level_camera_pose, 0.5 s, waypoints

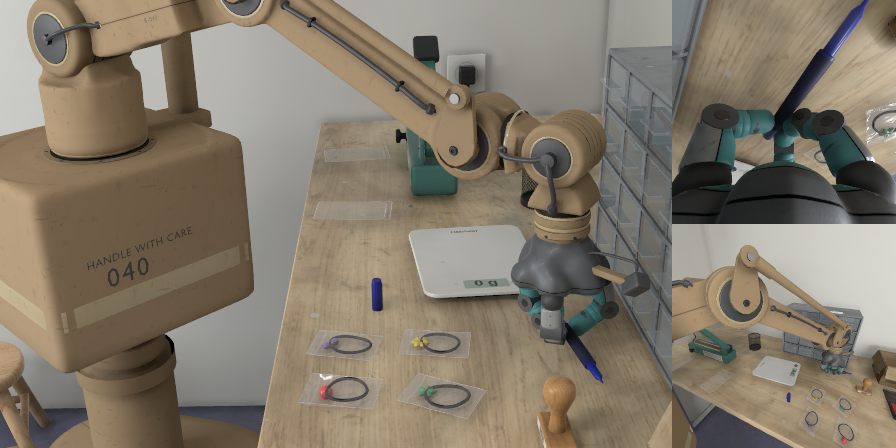R 233 517 887, 2 100 -1, -99 2 -12, 8, tips 0 -22 109, 9 5 110, -9 5 109. Camera 560, -2 39 92, 100 5 0
R558629472502600499401502488008t500500500i500500500m500500500

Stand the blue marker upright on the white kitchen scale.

R554629479502600498402501481000t500505497i495497495m505497495
